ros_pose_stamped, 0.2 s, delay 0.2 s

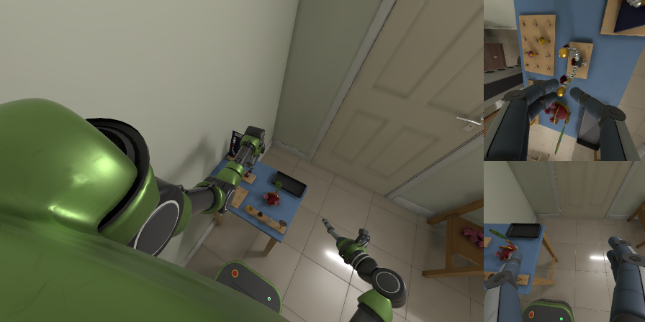R 465 -189 275, 76 11 -64, 14 -99 0, 126, tips 0 -75 146, 12 74 147, -12 74 147. L 602 297 154, -31 0 -95, 95 -1 -31, 17, tips 0 17 145, 12 -17 146, -12 -17 147. Base. Head 32 56. Camera 94 39 1024, 47 30 -83, 54 -84 0
right_pose: {position: {x: 0.4652, y: -0.1890, z: 0.2752}, orientation: {x: -0.904, y: -0.066, z: -0.421, w: 0.030}}
right_gripper: {position: 0.1261}
right_thumb: {thumb_x: 0.0000, thumb_y: -0.0749, thumb_z: 0.1456}
right_index: {index_x: 0.0115, index_y: 0.0737, index_z: 0.1467}
right_middle: {middle_x: -0.0115, middle_y: 0.0737, middle_z: 0.1467}
left_pose: {position: {x: 0.6021, y: 0.2966, z: 0.1542}, orientation: {x: -0.701, y: -0.695, z: 0.113, w: 0.112}}
left_gripper: {position: 0.0169}
left_thumb: {thumb_x: 0.0000, thumb_y: 0.0172, thumb_z: 0.1451}
left_index: {index_x: 0.0115, index_y: -0.0167, index_z: 0.1463}
left_middle: {middle_x: -0.0115, middle_y: -0.0168, middle_z: 0.1466}
base: {forward: 0.0000, left: 0.0000, turn_left: 0.000}
head: {pan: 0.567, tilt: 0.972}

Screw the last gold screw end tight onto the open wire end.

right_pose: {position: {x: 0.4652, y: -0.1891, z: 0.2752}, orientation: {x: -0.904, y: -0.066, z: -0.422, w: 0.030}}
right_index: {index_x: 0.0115, index_y: 0.0736, index_z: 0.1468}
right_middle: {middle_x: -0.0115, middle_y: 0.0736, middle_z: 0.1468}
left_pose: {position: {x: 0.6021, y: 0.2965, z: 0.1542}, orientation: {x: -0.701, y: -0.695, z: 0.114, w: 0.112}}
left_gripper: {position: 0.0033}
left_thumb: {thumb_x: 0.0000, thumb_y: 0.0102, thumb_z: 0.1452}
left_index: {index_x: 0.0115, index_y: -0.0099, index_z: 0.1464}
left_middle: {middle_x: -0.0115, middle_y: -0.0084, middle_z: 0.1467}
base: {forward: 0.0000, left: 0.0001, turn_left: 0.000}
head: {pan: 0.566, tilt: 0.972}
